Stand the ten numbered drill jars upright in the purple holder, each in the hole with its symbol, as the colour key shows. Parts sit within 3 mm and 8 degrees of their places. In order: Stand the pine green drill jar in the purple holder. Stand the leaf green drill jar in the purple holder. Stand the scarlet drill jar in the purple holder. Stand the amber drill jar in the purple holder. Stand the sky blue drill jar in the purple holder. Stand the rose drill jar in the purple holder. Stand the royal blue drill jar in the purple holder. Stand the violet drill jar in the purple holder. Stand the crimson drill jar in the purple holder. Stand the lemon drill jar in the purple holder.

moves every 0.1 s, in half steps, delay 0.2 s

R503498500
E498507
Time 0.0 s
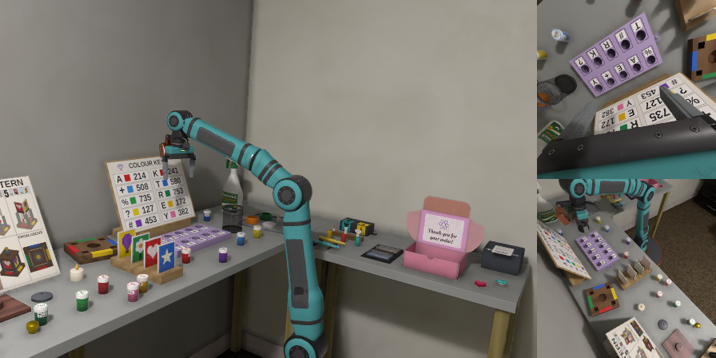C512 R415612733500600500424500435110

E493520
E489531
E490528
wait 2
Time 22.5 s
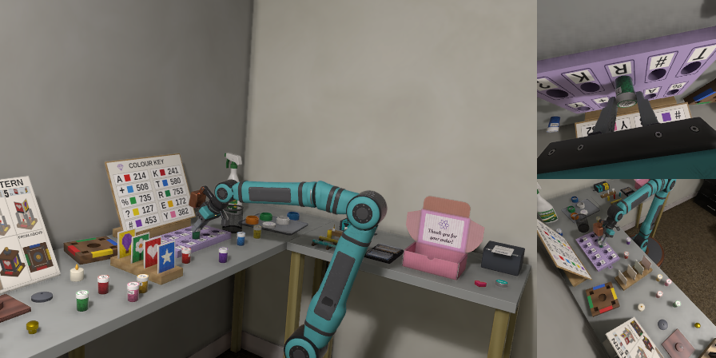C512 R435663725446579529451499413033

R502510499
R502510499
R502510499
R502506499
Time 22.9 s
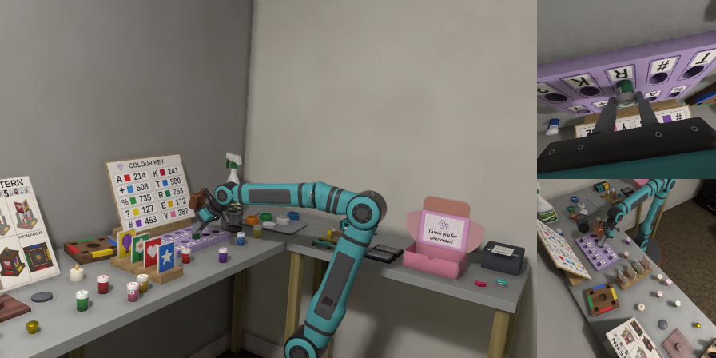C512 R435665725446579529451499413033

hold
hold
R502500499500500500510
R501500497500500500508
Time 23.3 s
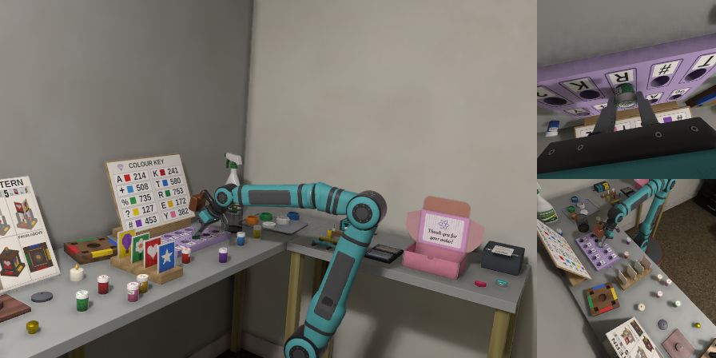C512 R435666725446579529451499413033

hold
hold
hold
hold
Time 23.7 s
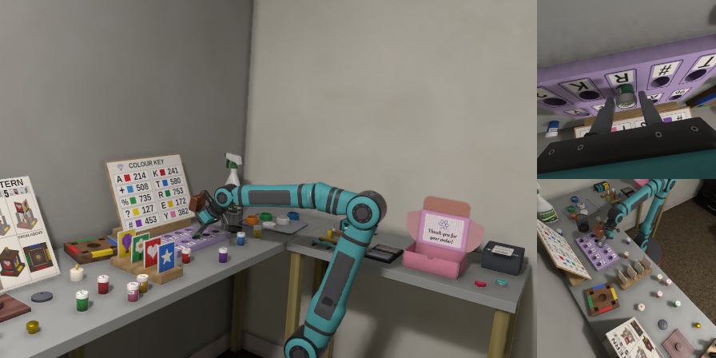C512 R435667725446579529451499413041

R502484499
R502468499
R500450491500498500500
R494444481500496500505
R481444451499492498500
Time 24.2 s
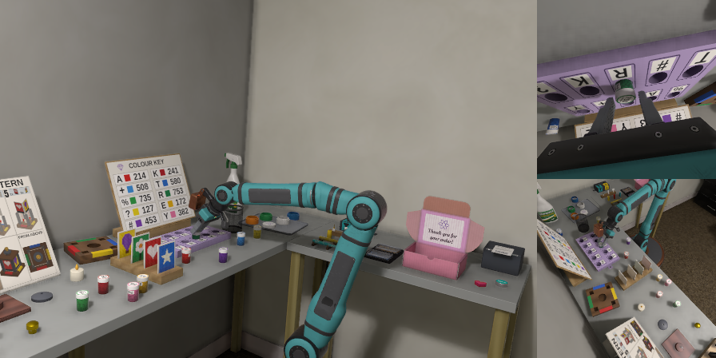C512 R435662725446579529451499413041

R469450423499486498500
R459456399498480496500
R454462389498478496500
R451464382498478496500
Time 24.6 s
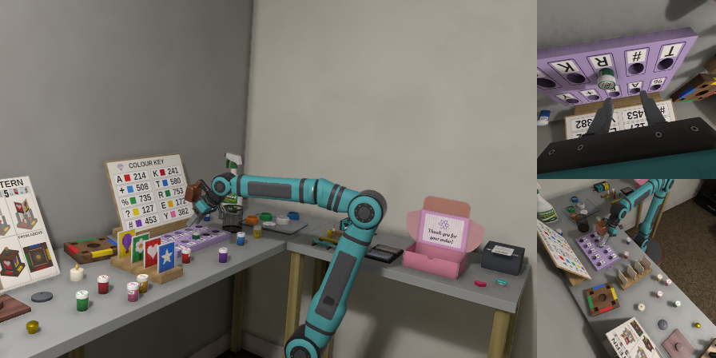C512 R430653713445580525458499409046

R449466380498476496500
R451468380499476496500
R452470379497476497500
R453472379497476497500
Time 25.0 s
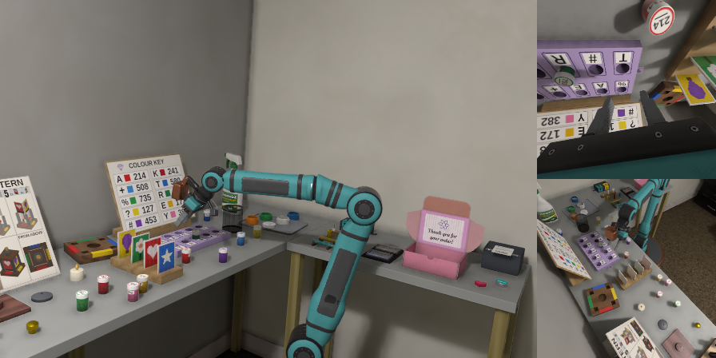C512 R421647691444581517471500404046

R451474378497476497500
R452478378499476496500
R452484377499476496500
R453488376499476496500
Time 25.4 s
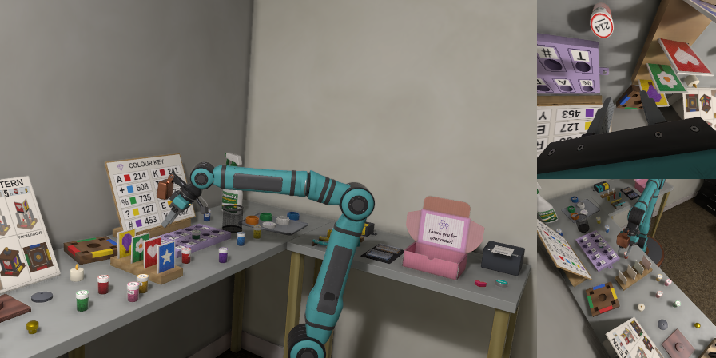C512 R412642669445583508485500401046

R454492374498476498500
R454496375498476498500
R455500376498476496500
R456506376500476496500
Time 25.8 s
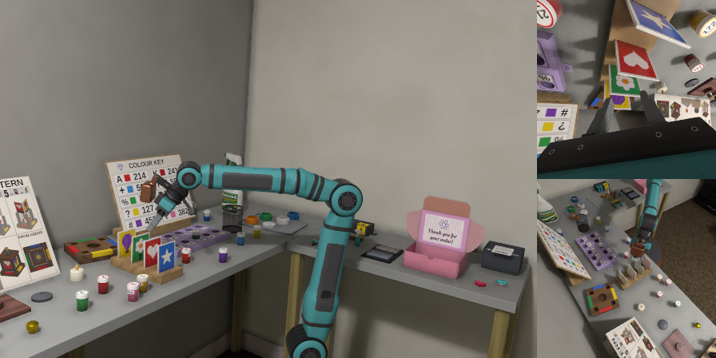C512 R403640647446584500500500400046

R456510376500476496500
R457516377500476496500
R459520377498476496500
R460524377499476496500
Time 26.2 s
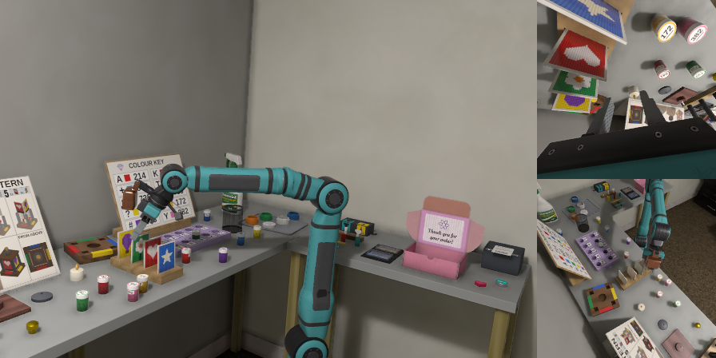C512 R395642624449586493515500401046

R460526379500476498500
R462530379500476498500
R461530380501476496500
R461534381499478496500
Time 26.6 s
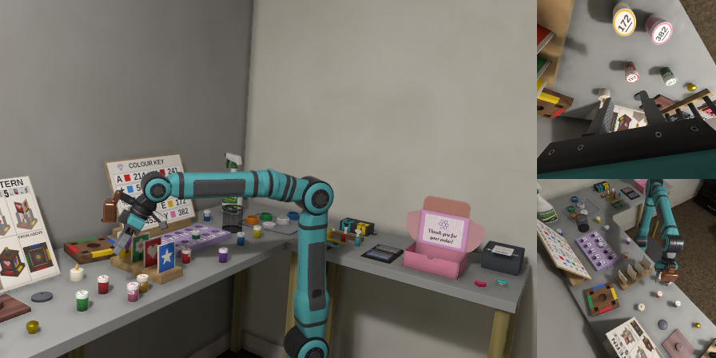C512 R387647601453587486529500404046

R460536384501478496500
R462542393501480498500
R468544408501482498500
R474542437
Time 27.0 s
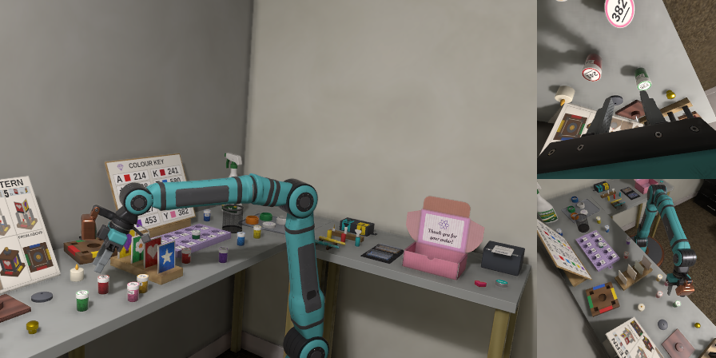C512 R379654580458588481542501409046

R485532463498494499500
R494518486
hold
hold
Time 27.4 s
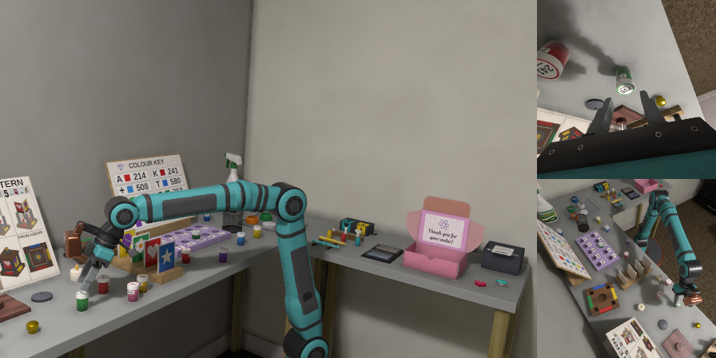C512 R375661571459589478547500412046

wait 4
R504496500
hold
hold
R504510502
R502522501
R503530499
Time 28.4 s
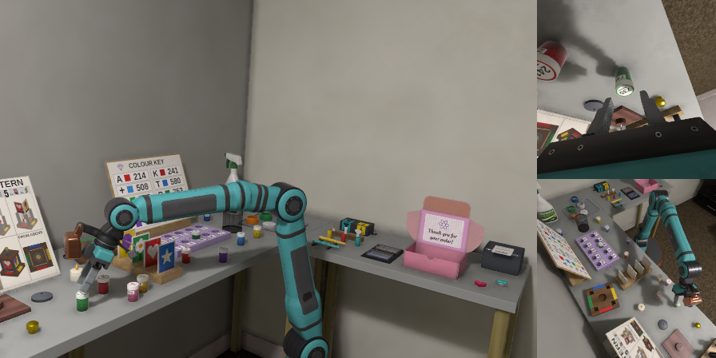C512 R375661571459589478547500412046

R503528499
R504518500
R504508500
hold
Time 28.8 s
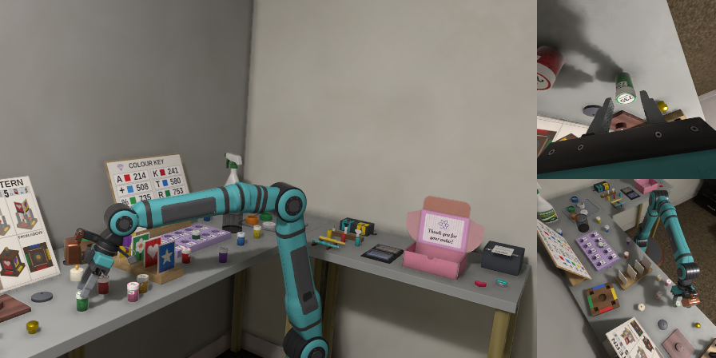C512 R375667571459589478547500412046

R503498499
R502498501502500501482
hold
hold
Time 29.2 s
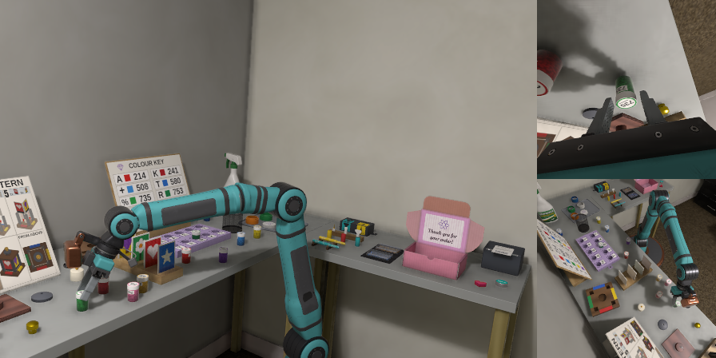C512 R375668571459589478547500412046

hold
R503494499
R503484499500500500494
R503468504
R507442517500502500500
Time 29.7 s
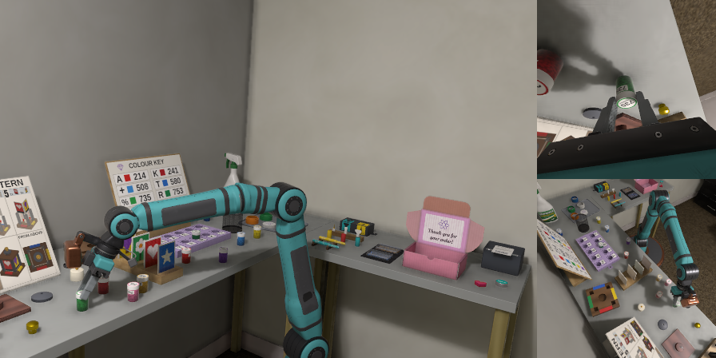C512 R375668571459589479547500412033

R512420536500506500500
R517410561499512502500
R521416581499516502500
R523426598500520500500
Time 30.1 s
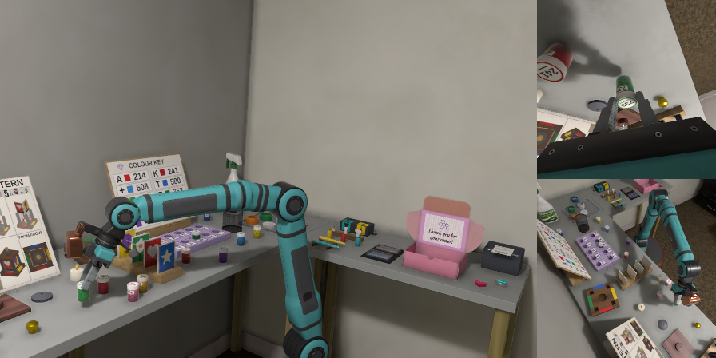C512 R376657576459589479545500411033

R526434606500520500500
R527444611502522501500
R530450614502522501500
R528454615502522501500
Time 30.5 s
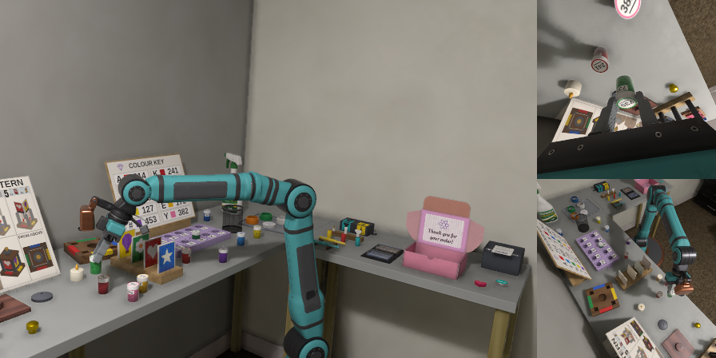C512 R380644594456588484534499406033

R529460617501522498500
R531464620502524499500
R530470622502524500500
R530474622502524500500
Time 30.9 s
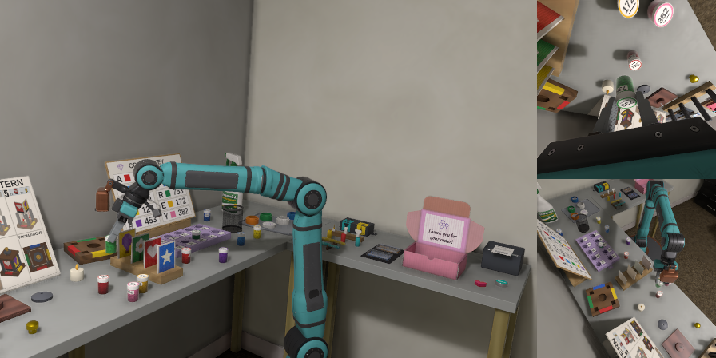C512 R385636615455589490521499402033

R528476623500524500500
R529480624500524500500
R529486624502524500500
R528494625502524500500
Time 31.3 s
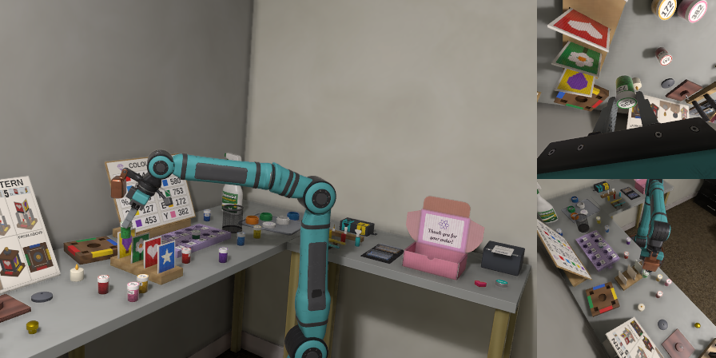C512 R390632638454589497505499400033

R525502624502524500500
R521510625502524500500
R518520625502524500500
R517528623502524500500
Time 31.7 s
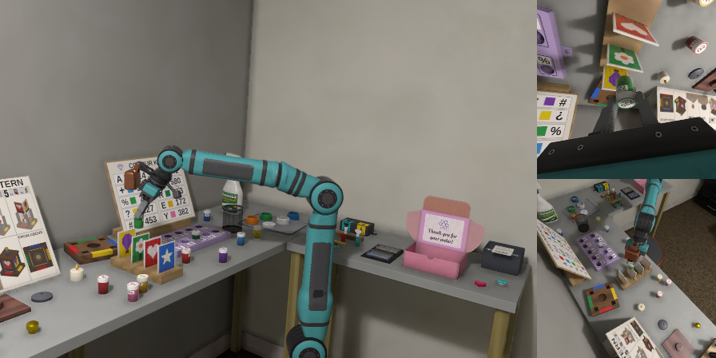C512 R394631661454589504490500400033

R513536621502524500500
R511542618502524500500
R507548617500524500500
R507556614500524500500
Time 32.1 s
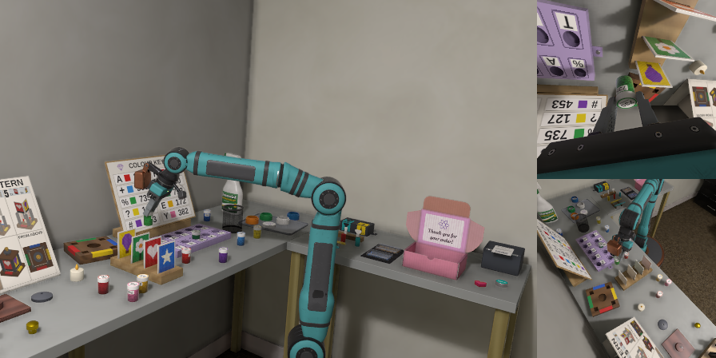C512 R397637684455589511475500403033

R504562610503522501500
R502570595503518501500
R502572575503514501500
R502562545500510500500
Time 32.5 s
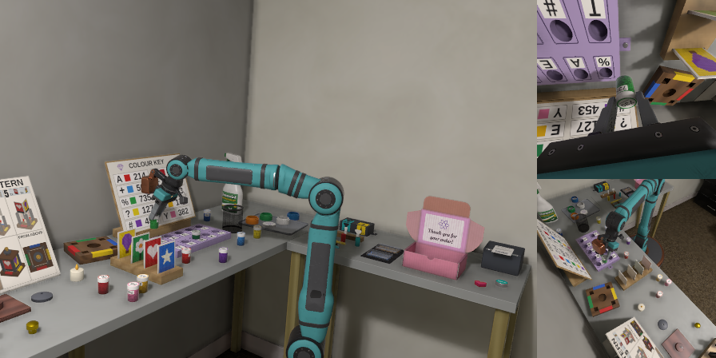C512 R398648705457589517462500408033

R502546519
R502524504
hold
hold
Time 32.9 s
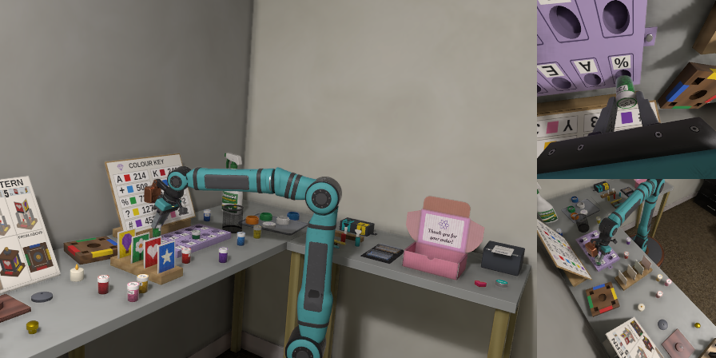C512 R397659712458589520456500410033

R503496501
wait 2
R504498498
R504500498
R504504498
R503508501
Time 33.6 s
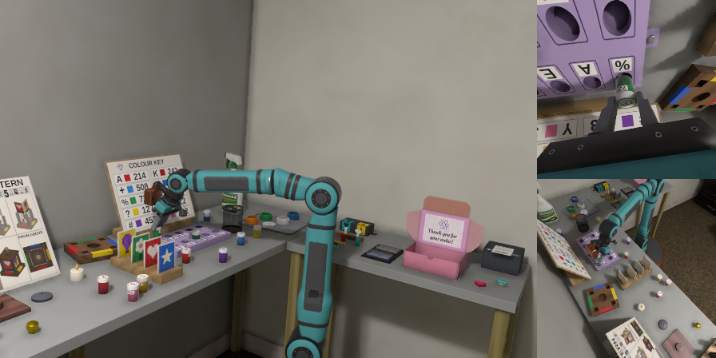C512 R398660712459589520457500410033

R503510501
R503510501
R504508498
R504508498
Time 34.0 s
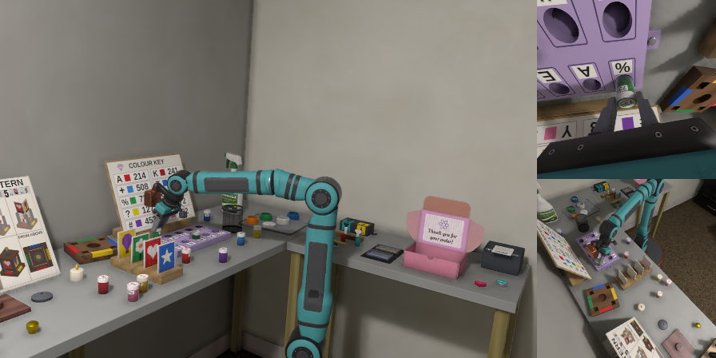C512 R398662713459589520457500410033

R504508498
R503510501
R503510501
R503510501
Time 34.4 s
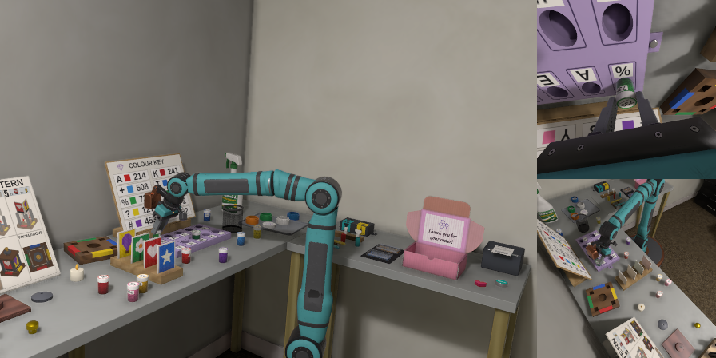C512 R398664712459589520457500410033

R502508499
R502508499
hold
hold
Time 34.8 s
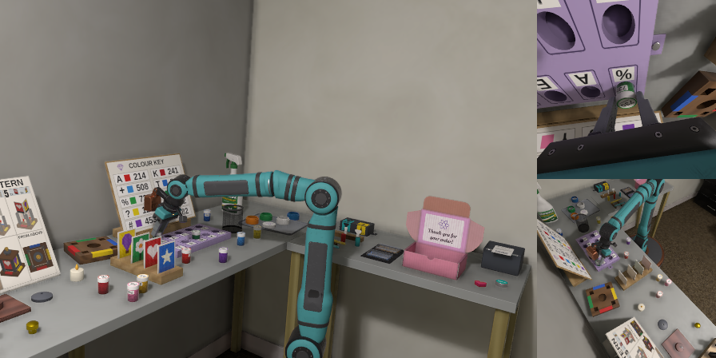C512 R398666712459589520457500410033

hold
R504500500500500500510
R504500500500500500508
hold
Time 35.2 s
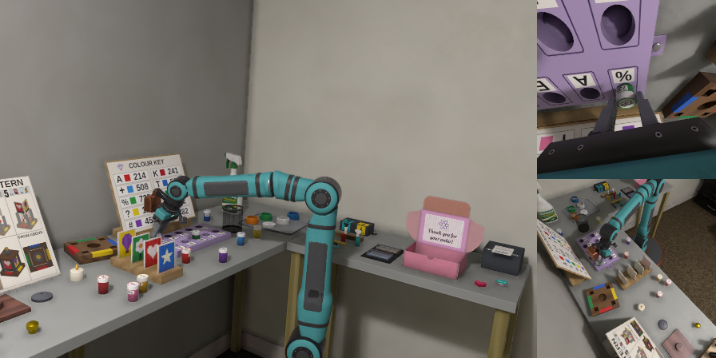C512 R397667712458589520457500410035

R502496499
hold
hold
hold
R502484499
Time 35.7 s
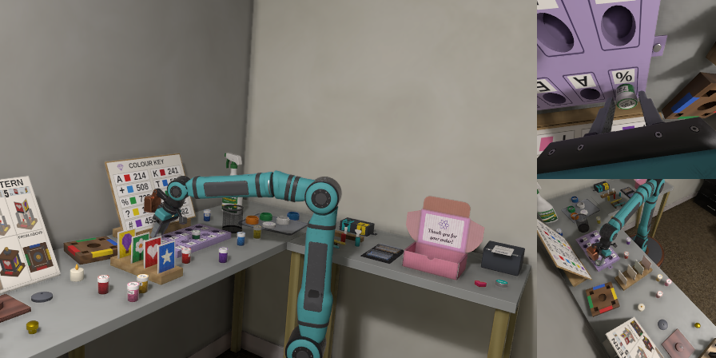C512 R398667712458589520457500410041

R504470498
R508454494
R516448488500496500504
R535454467500490500500
R555468447499484498500
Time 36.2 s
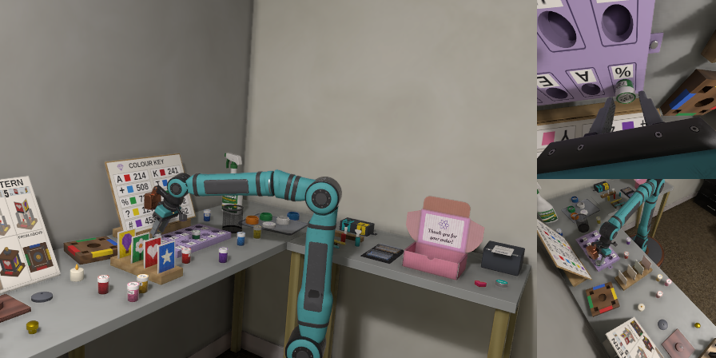C512 R398661712458589520457500410042

R574480427499480498500
R584488417499476498500
R588492411499474498500
R588496411499474496500
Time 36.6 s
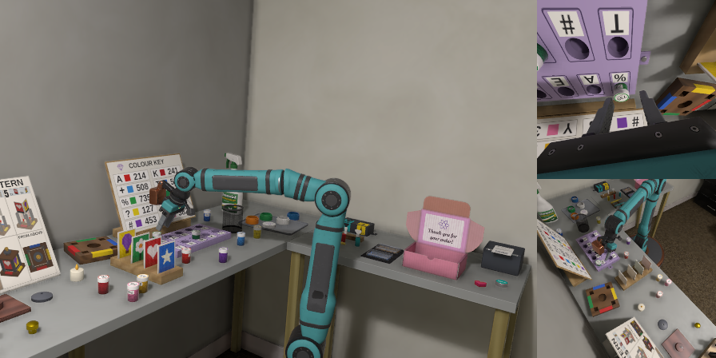C512 R408656702457589516466500406045

R586500410499474496500
R586506413499476496500
R574512422498478498500
R558518436498482498500
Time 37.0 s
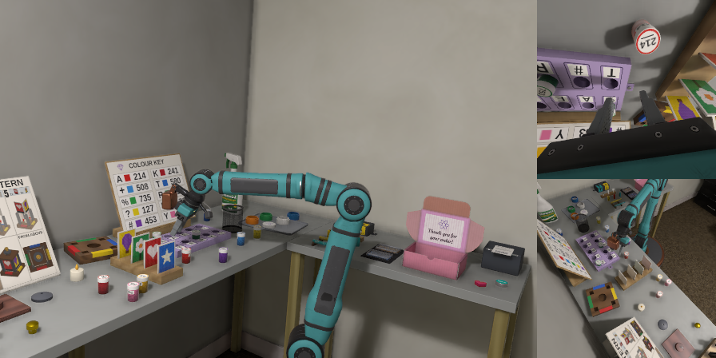C512 R424656685457590509482501402045

R533524457498488498500
R512524477
R501516492
R500506496500498500500
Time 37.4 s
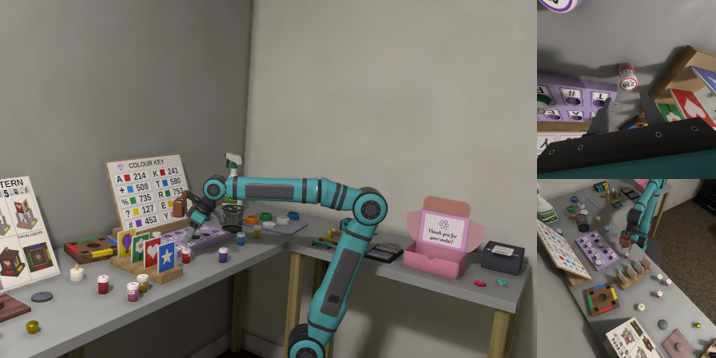C512 R433660675457590504492500400045

hold
hold
R502498500
R502500500
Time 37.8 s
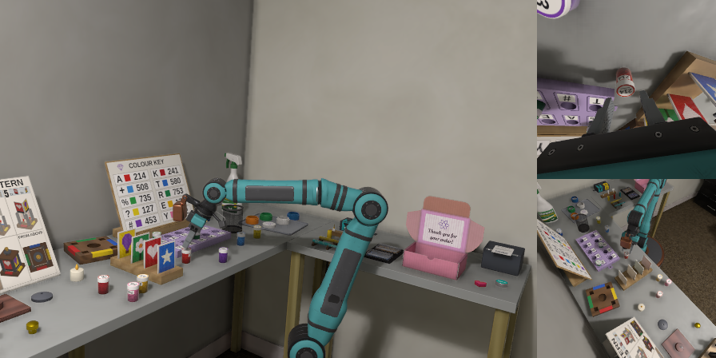C512 R433661674457590503493500400045

R502512500
R502524498
R502530498
R502528498
R502518498
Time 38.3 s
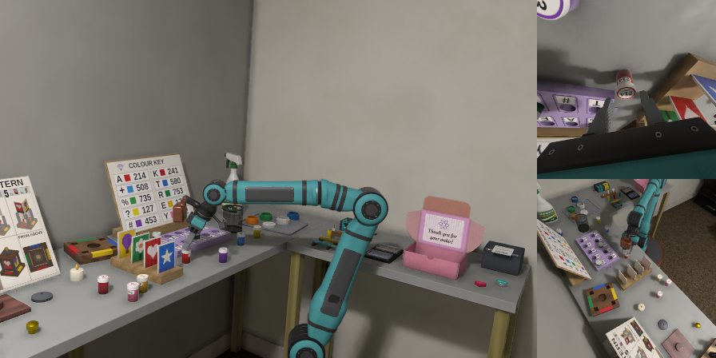C512 R433664674457590503493500400045

R502510498
hold
hold
R502498500500500500483
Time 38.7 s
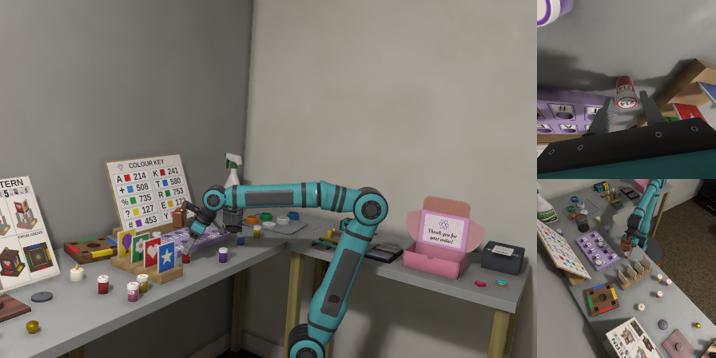C512 R433668674457590503493500400045

hold
hold
hold
R502496498500500500494
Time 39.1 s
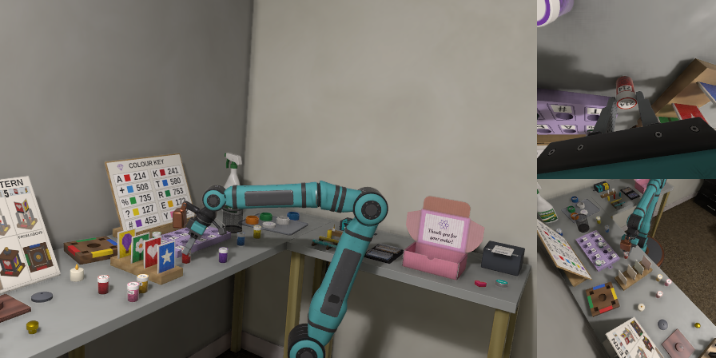C512 R433668674457590503493500400033

R502484498
R500466502
R495436512500504500500
R486414529500508500500
R472406554500514500500
